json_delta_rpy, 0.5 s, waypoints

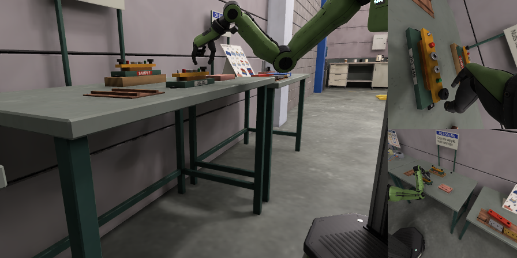R 579 -403 950, -6 -47 -88, 99 -12 0, 26, tips 15 19 124, 15 75 125, 6 44 74, -10 40 66. Base. Camera 829 709 944, -18 -95 -24, -98 19 -2

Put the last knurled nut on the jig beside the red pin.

{"arm": {"position": {"x": -13.1, "y": -68.8, "z": 40.0}, "rotation": {"roll": 6.0, "pitch": -2.2, "yaw": -20.2}, "thumb": {"thumb_x": 0.1, "thumb_y": -0.4, "thumb_z": 0.0}, "index": {"index_x": 0.0, "index_y": -0.1, "index_z": 0.0}, "middle": {"middle_x": 0.0, "middle_y": 0.2, "middle_z": -0.3}, "ring": {"ring_x": 0.0, "ring_y": 0.1, "ring_z": -0.2}}, "base": {"forward": 0.1, "left": 0.0, "turn_left": 0.0}}
